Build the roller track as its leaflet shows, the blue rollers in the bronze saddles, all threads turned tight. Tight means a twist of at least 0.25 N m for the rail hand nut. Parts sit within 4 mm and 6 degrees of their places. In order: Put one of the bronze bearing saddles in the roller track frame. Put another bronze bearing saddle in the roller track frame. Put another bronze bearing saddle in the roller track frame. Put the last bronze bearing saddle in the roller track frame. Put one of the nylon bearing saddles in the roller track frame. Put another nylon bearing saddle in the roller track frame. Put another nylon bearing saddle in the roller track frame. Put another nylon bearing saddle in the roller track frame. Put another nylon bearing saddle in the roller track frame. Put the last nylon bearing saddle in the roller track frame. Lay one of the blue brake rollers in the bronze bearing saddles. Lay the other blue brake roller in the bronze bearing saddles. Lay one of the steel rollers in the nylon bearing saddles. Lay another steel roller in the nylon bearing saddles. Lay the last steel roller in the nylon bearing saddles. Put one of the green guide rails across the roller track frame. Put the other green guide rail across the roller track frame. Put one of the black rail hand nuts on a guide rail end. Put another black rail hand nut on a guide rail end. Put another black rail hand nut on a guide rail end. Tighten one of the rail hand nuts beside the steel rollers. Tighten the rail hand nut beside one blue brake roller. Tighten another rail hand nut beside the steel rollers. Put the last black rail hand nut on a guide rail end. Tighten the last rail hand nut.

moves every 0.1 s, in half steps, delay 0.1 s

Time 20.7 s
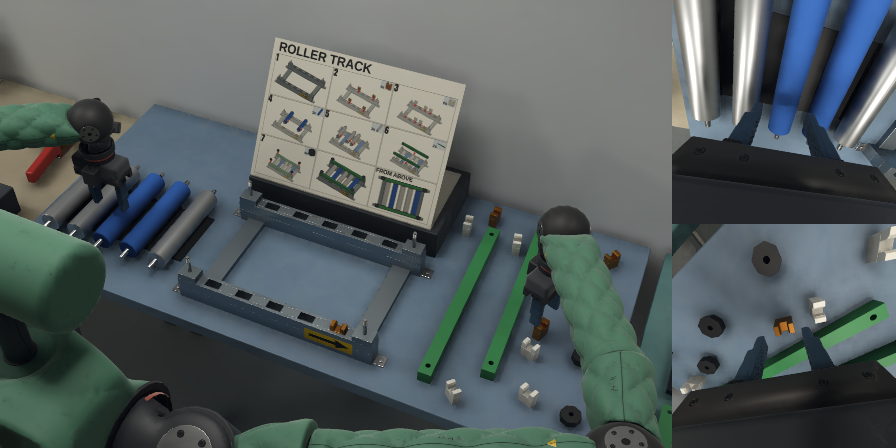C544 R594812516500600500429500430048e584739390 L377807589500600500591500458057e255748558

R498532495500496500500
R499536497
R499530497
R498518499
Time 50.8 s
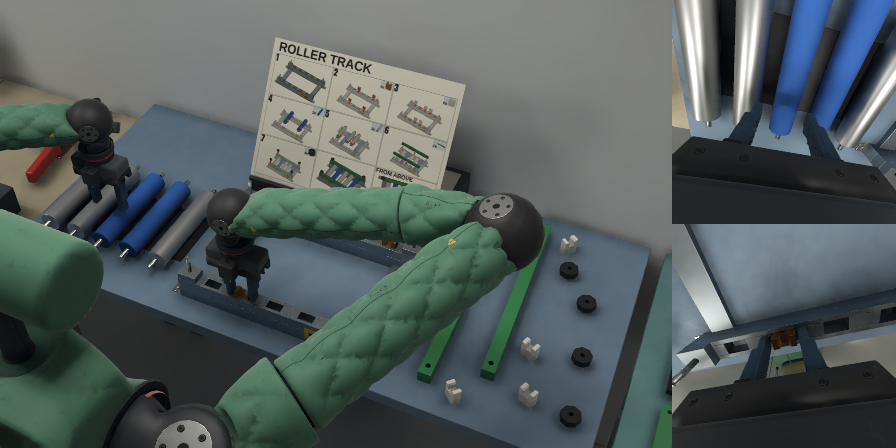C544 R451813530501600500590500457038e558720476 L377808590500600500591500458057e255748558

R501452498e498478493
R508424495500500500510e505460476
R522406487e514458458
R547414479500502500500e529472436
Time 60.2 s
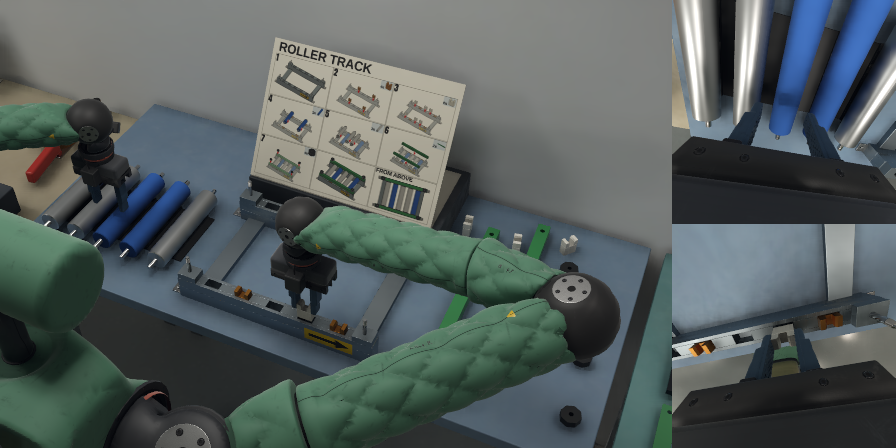C544 R482806516500600500590500457029e577722438 L377808590500600500591500458057e255748558

R501508496
R501508498
R501508498
R501508498
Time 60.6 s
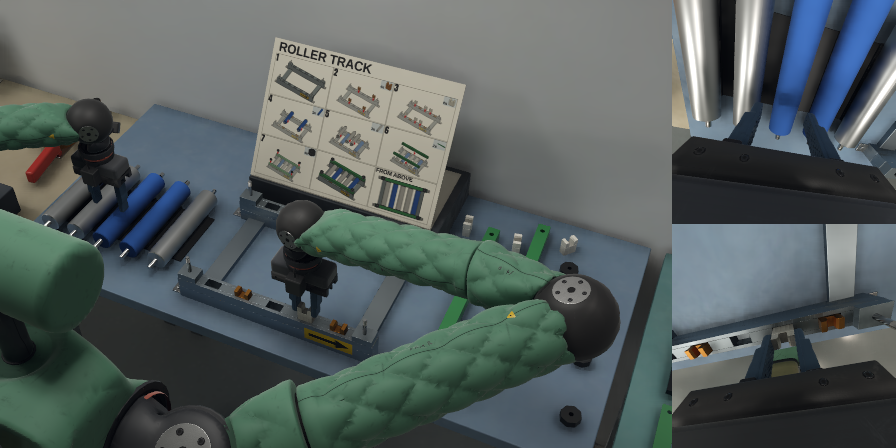C544 R482808516500600500590500457029e577723439 L377808590500600500591500458057e255748558

R499508497
R499508497
R501508496
R501508496
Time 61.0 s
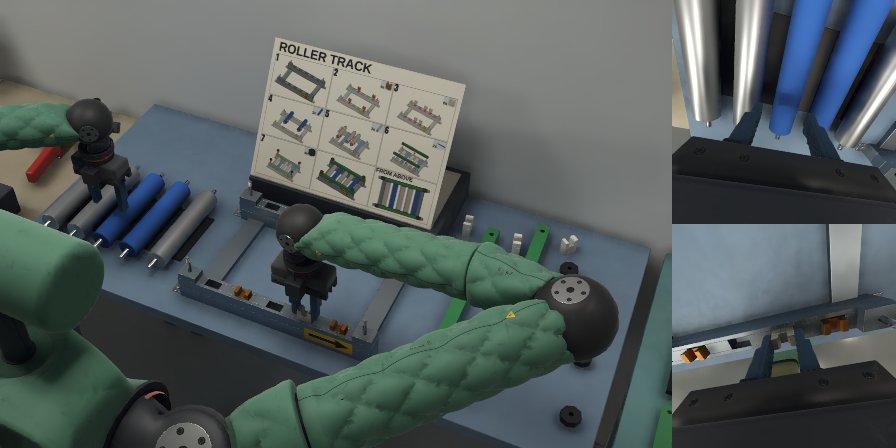C544 R482811516500600500591500457029e577724439 L377808590500600500591500458057e255748558

R501510498
R501510498
R501506498
R501502496
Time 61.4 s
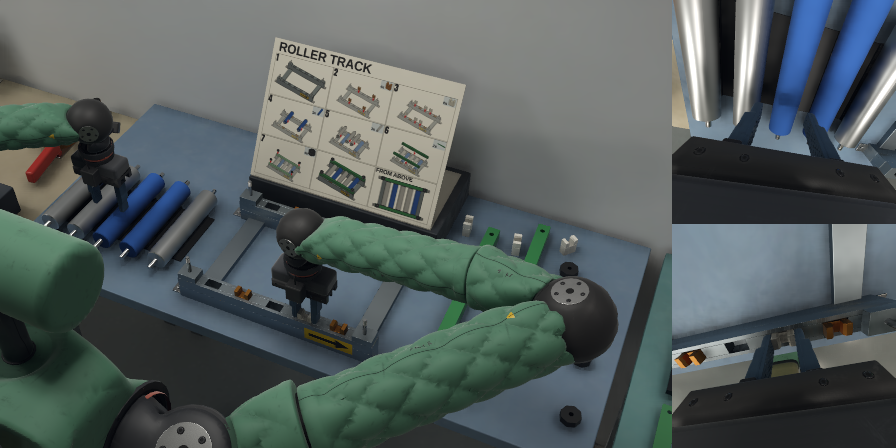C544 R482813516500600500590500457029e577726440 L377808590500600500591500458057e255748558

hold
hold
R501498498
hold
hold
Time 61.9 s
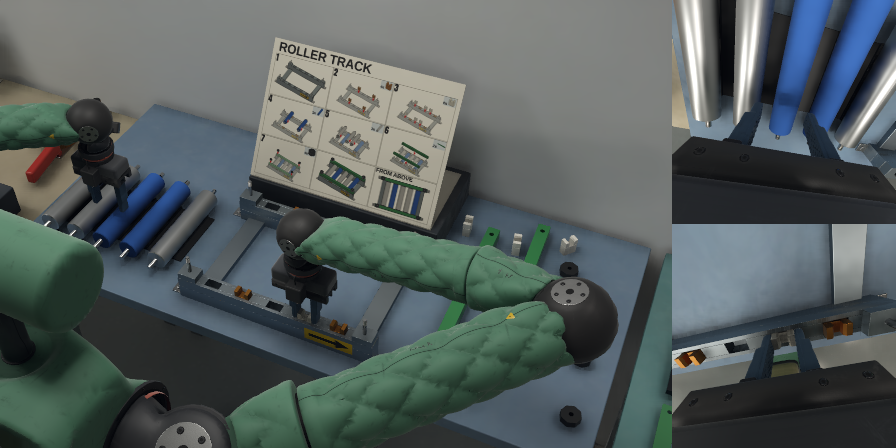C544 R482813516500600500590500457029e577726440 L377808590500600500591500458057e255748558

hold
R501498496500500500510
R501498496500500500509
hold
R501498498
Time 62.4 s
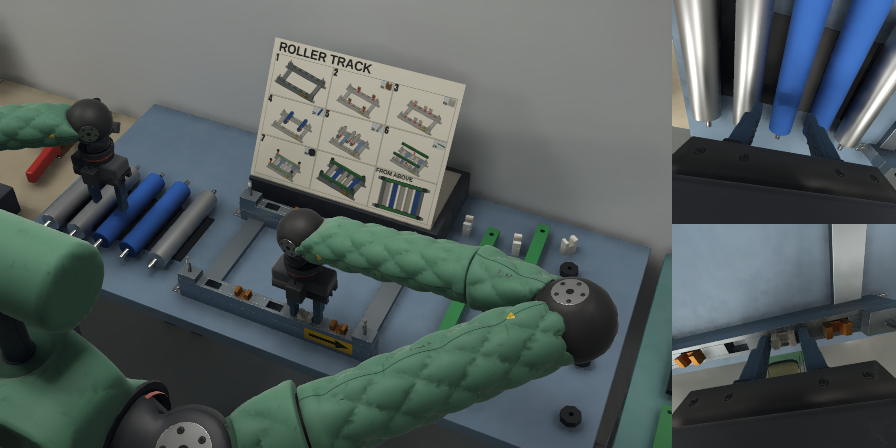C544 R482813516500600500590500457039e577726440 L377808590500600500591500458057e255748558

R501492498
R501468496
R510442491500500500510
R529426481500506500500e507476453
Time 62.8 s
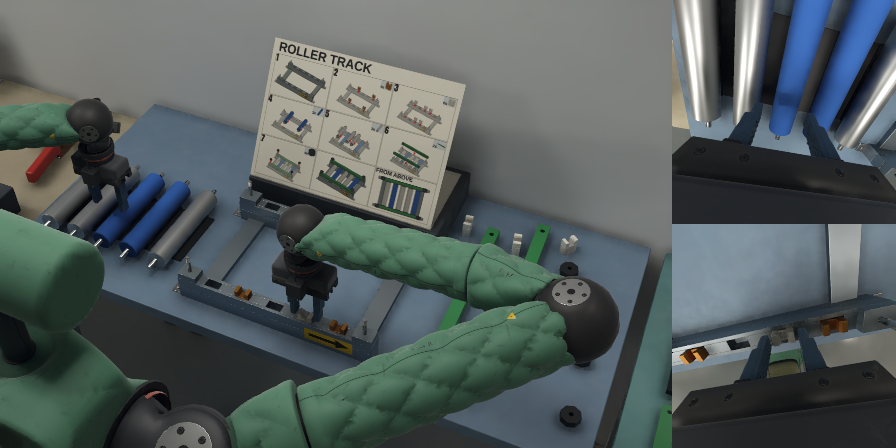C544 R482809516500600500590500457038e577725439 L377808590500600500591500458057e255748558

R550428470500514500500e513482428
R570448458500524500500e519500407
R586472450500530500500e520518392
R596484447500532500500
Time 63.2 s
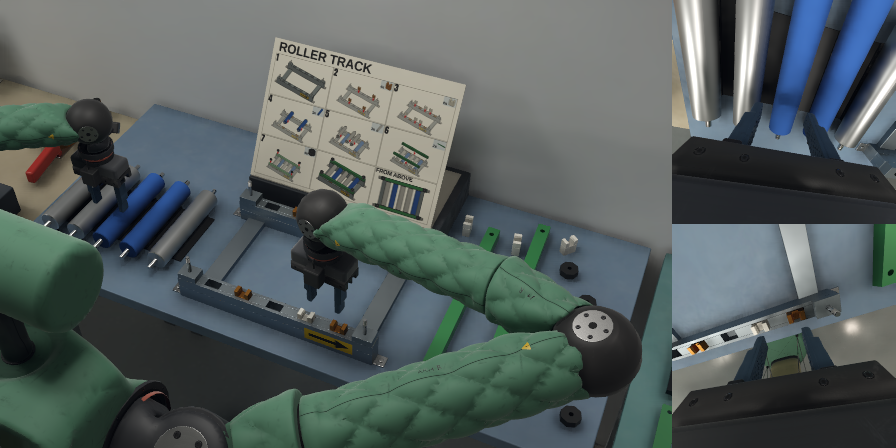C544 R494796509500600500584500446048e580722423 L377808589500600500591500458057e255748558

R593488448500532500500
R593490448501532498500
R596490447501532498500e501538391
R591490447498530499500
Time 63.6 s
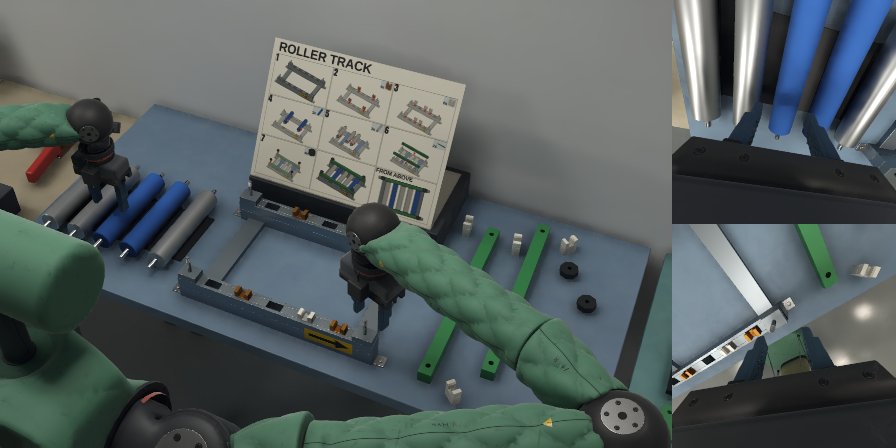C544 R514794498500600501570500428048e584730396 L377808589500600500591500458057e255748558

R594488446498530499500
R593492448501530498500
R593498448501532498500
R583514453500532500500
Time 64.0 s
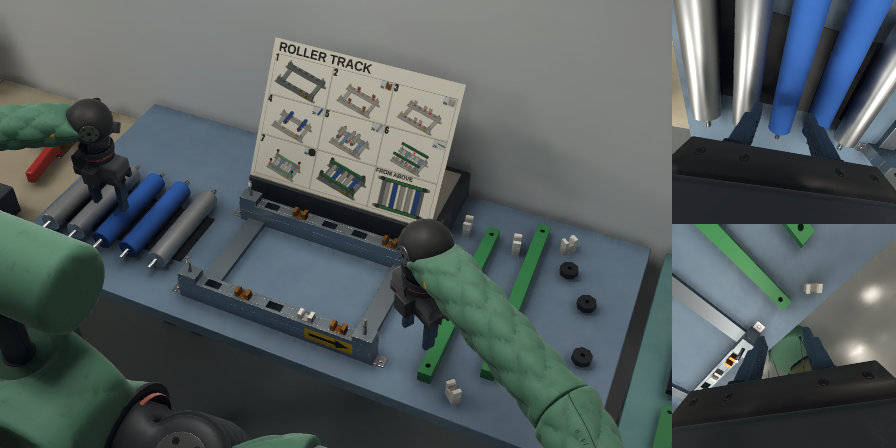C544 R534793487500600501552501414048e582740372 L377807589500600500591500458057e255748558

R572534459498530499500
R549560472499518497500
R532576483
R514566491
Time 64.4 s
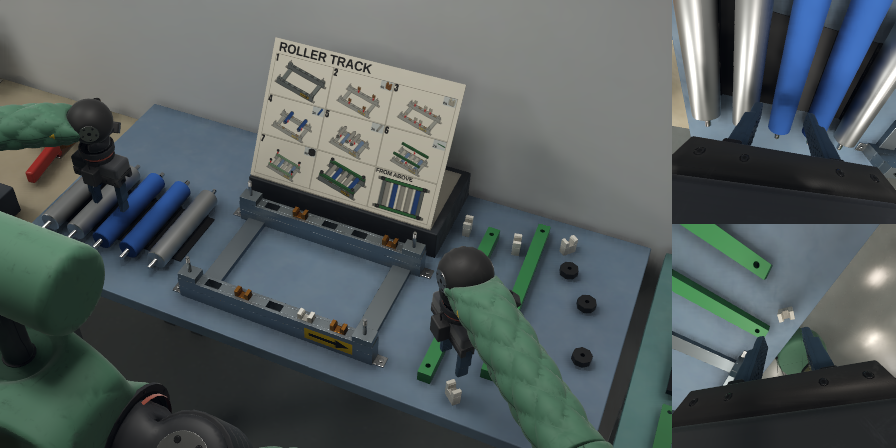C544 R548802480500600500536500407048e578749358 L377807589500600500591500458057e255748558

R503544497
R498520499
R496504499
hold
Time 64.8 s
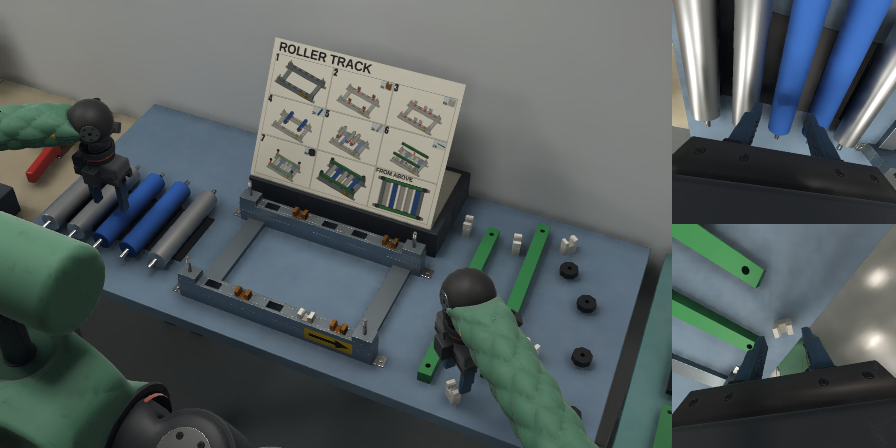C544 R549811479501600500536500407048e578752356 L377807589500600500591500458057e255748559

hold
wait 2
R496496500
R495496502
hold
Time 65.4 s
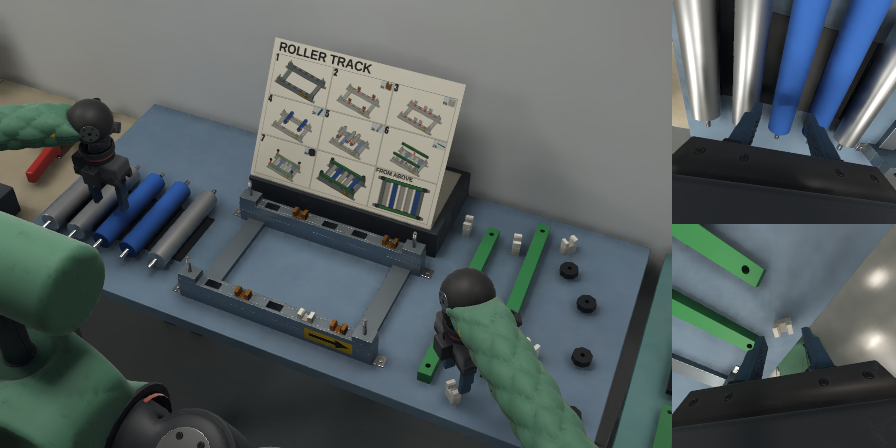C544 R549811479501600500536500407048e578752356 L377807589500600500591500458057e255748558

hold
hold
R499516497500498500500
R499536497
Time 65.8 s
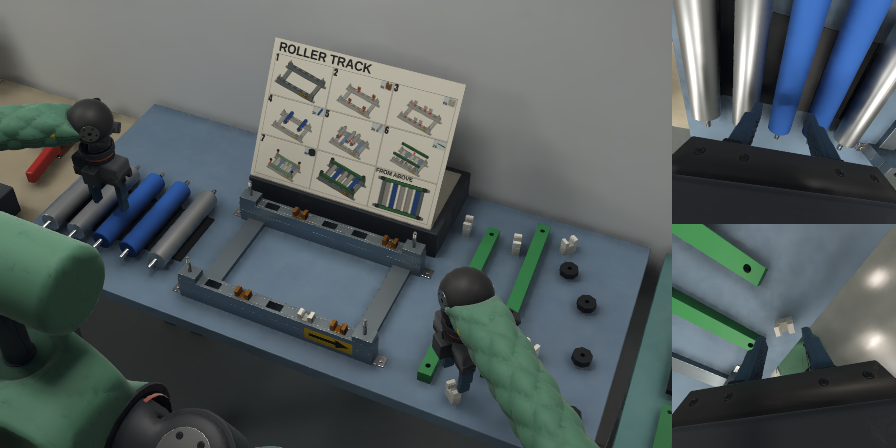C544 R548811480501600500536500407048e578751357 L377807589500600500591500458057e255748559

R499540497
R497532497
R499518497502500501500
R498510499
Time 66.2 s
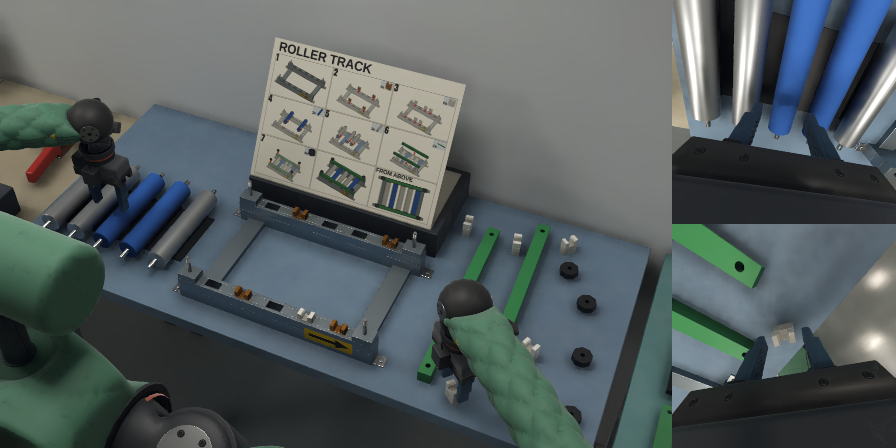C544 R549819480501600500537500407048e578752357 L377807589500600500591500458057e255748559

hold
hold
R498496499500500500460
R499496497500500500460
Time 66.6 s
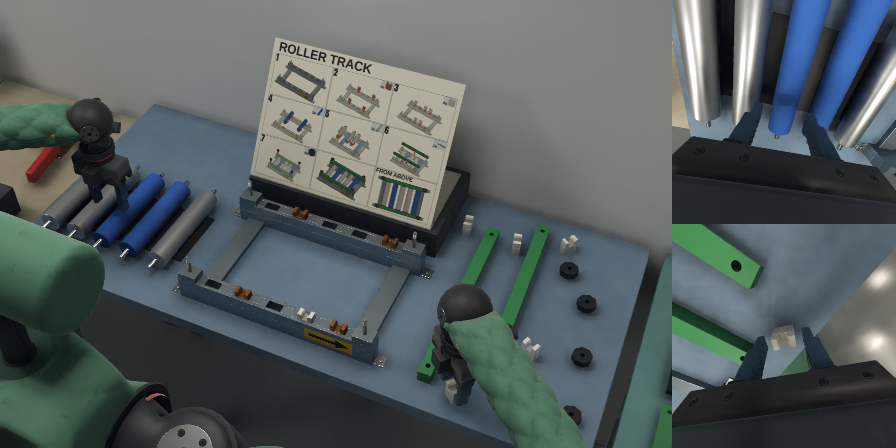C544 R549820480500600501537501407048e578753357 L377807589500600500591500458057e255748558

R499496497500500500460
R496498499500500500469
R496492499
R498468499
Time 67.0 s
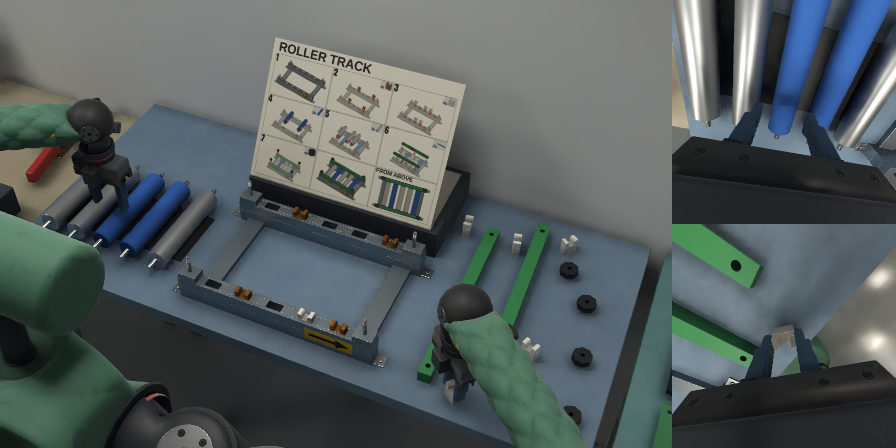C544 R548820480500600500537500407029e578753357 L377807589500600500591500458057e255748559

R498438499e500486506
R496408499e501482509
R491394501e503478514
R474396511498496499500e510468534
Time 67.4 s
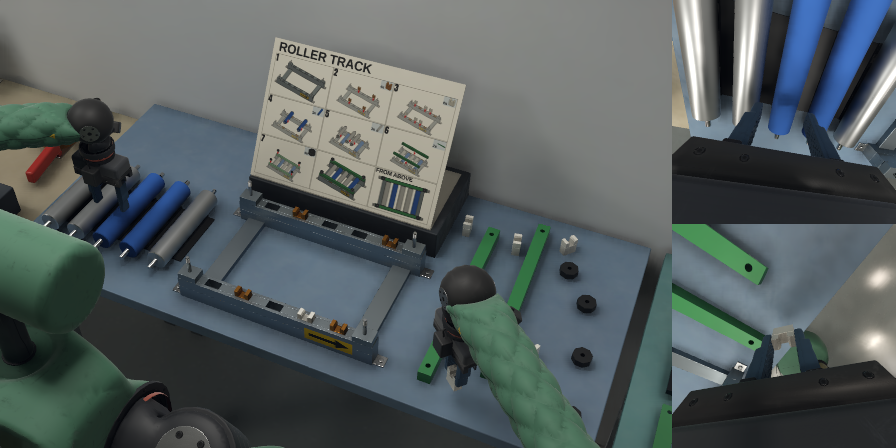C544 R548806479500600501537501407029e578751356 L377807589500600500591500458057e255747559

R455408523498490499500
R432432536500482500500
R414462544500476500500
R404486549500474500500
